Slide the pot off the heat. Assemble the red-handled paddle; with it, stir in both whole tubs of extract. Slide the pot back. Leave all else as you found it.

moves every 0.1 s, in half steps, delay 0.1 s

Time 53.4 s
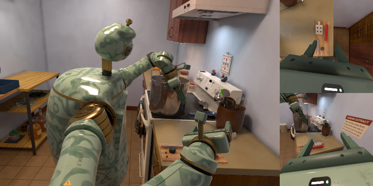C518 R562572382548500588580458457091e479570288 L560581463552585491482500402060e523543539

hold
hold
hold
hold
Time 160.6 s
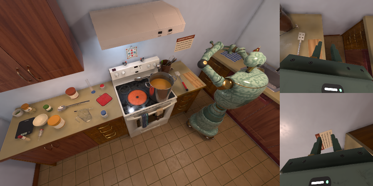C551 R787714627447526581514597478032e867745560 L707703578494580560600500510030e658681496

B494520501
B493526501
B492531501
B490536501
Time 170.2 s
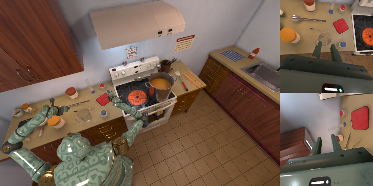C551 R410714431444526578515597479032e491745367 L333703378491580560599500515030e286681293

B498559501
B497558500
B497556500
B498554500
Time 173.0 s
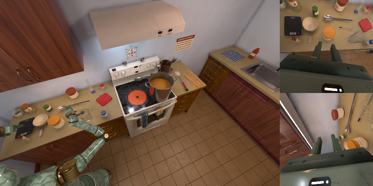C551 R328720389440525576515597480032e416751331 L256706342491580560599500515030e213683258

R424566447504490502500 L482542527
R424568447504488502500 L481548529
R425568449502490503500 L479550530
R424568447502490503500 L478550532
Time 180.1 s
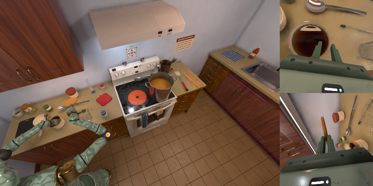C551 R336714394444526578515597479009e426736331 L274777388491580559599500516030e243725292

L503518515
L502510506
L501504502
hold
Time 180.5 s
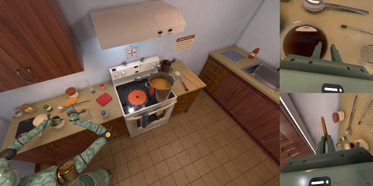C551 R336714394444526578515597479009e426736331 L274780390491580559599500516030e246727293

hold
L500498500500500500470
hold
hold
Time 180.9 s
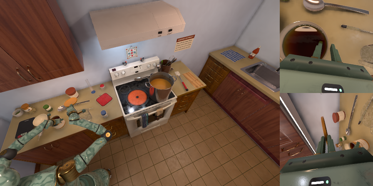C551 R336714394444526578515597479009e426736331 L274780390491580559599500516008e246727293

hold
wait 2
L501494497498500501500
L501492497497500502500
L501484497495500503500
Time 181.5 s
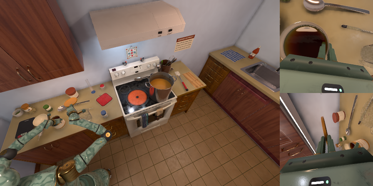C551 R336714394444526578515597479009e426736331 L274780390490580559599501515008e247726293

L501476494493500507500
L502466492493500507500
L501464490496500508500
L499466491
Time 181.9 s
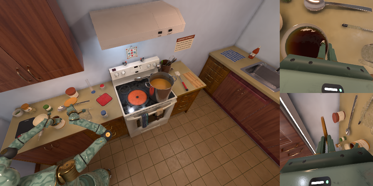C551 R336714395444526578515597479009e426736331 L274777389489583554599503515008e248723294

L499468488
hold
hold
hold
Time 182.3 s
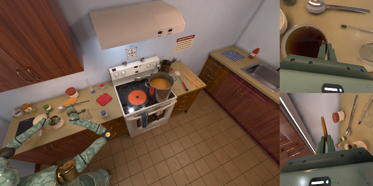C551 R335714395444526578515597479009e426736331 L274773388488583555599505515008e247721294

L501490497500500507500
hold
L501488494498500508500
hold
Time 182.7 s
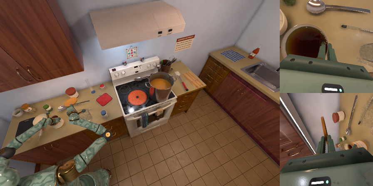C551 R336714395444526578515597479009e426736331 L274773389487583554599505515008e248721294

hold
hold
L499490496500500507500
hold
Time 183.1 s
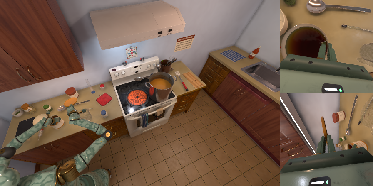C551 R335714395444526578515597479009e426736331 L274773389486583554599506515008e248721294

L501488494
hold
hold
hold
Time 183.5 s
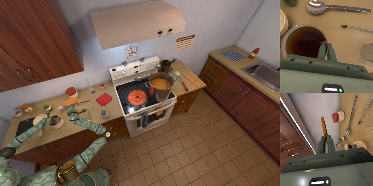C551 R336714395444526578515597479009e426736331 L274773389486583554599507515008e248721294

hold
hold
hold
hold
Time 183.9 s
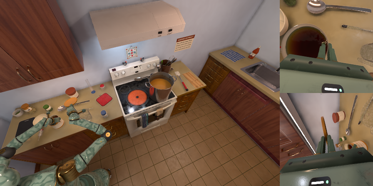C551 R336714395444526578515597479009e426736331 L274773389486583554599507515008e248721294

hold
hold
hold
hold
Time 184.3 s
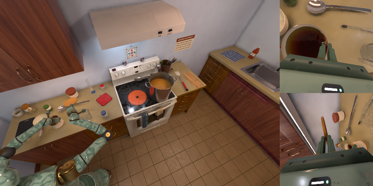C551 R336714395444526578515597479009e426736331 L274773389486583554599507515008e248721294

L501480490
L502466484
L502446477500500507500
L505430471
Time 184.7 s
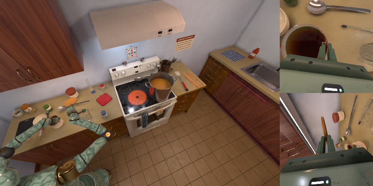C551 R335714395444526578515597479009e426736331 L274770387485583554599507516008e246717294

L505422468500502507500
L505418468500502507500
L504418466500500507500
L505418463500500507500
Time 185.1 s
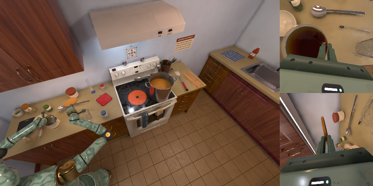C551 R335714395444526578515597479009e426736331 L275753380484583554598509515008e242706291

L501418461
L494420458
L485422452
L479424447500502507500
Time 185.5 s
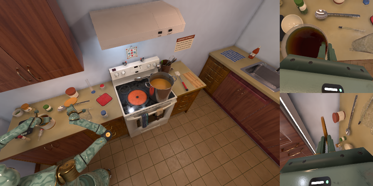C551 R336714395443526578515597479009e426736331 L275739373483583554598510516008e236696286

L475426440
L471426438
L469428439
L468428437
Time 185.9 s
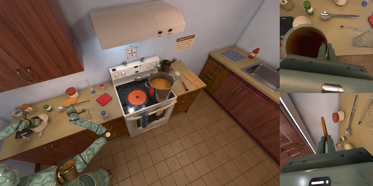C551 R335714394443526578515597479009e426736331 L268723359483582554598511515008e228687276

L470426436
L471428438
L472430439
L474434446
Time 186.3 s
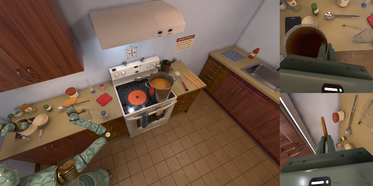C551 R335714394443526578515597479009e426736331 L262711348482583554598511515008e221680265

L481448457
L488464472
L496480486
hold
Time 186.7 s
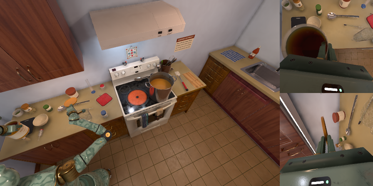C551 R335714394444526578515597479009e426736331 L258703340483582554598511515008e219677260

hold
hold
hold
hold
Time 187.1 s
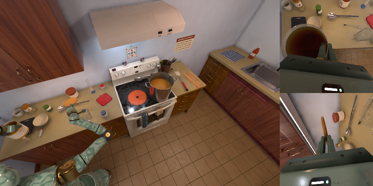C551 R335714394444526578515597479009e426736331 L258703340483582554598511515008e219677260

L501488494
L503488493
hold
hold
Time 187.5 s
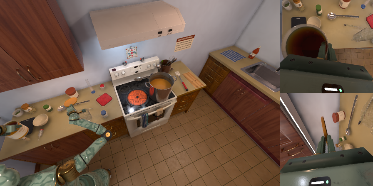C551 R335714394444526578515597479009e426736331 L258703340483583554598511515008e219677260

hold
L501490494
B500499500
B500496500
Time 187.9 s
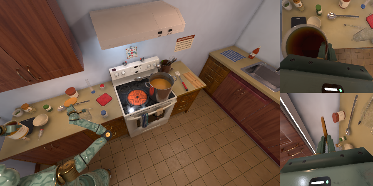C551 R335714394444526578515597479009e426736331 L258703340483583554598511515008e219677260

B500493500
B500491500
B501489500
B501486500
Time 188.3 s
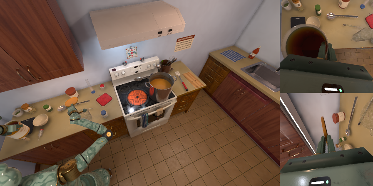C551 R339714396444526578515597479009e430736333 L262703342483582554598511515008e222677261

B501483500
B500481499
B500479499
B501475500
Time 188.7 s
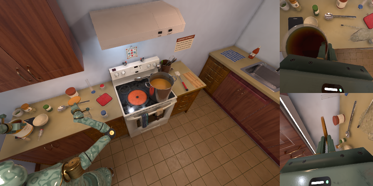C551 R346714399444526578515596479009e438736336 L268703345483583554598511515008e230677265

B501473500
B501471500
B501469500
B502467500
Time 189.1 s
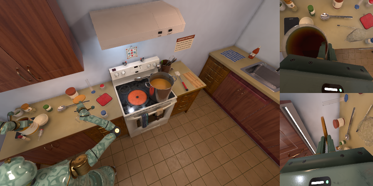C551 R357714405444526578515597479009e449736342 L279703351483582554598511515008e242677271

B502465499
B501463499
B501460500
B501459500
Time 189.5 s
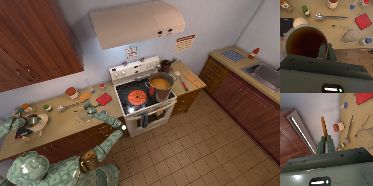C551 R371714412444526578515596479009e464736349 L294703358483583554598511515008e257677278

B502457499
B502454499
B502453500
B502451500
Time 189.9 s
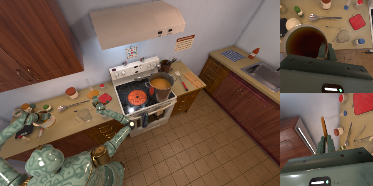C551 R390714420444526579515596479009e483736358 L312703366483583554598510515008e275677287

B501451499
B501449499
B502447499
B502446500
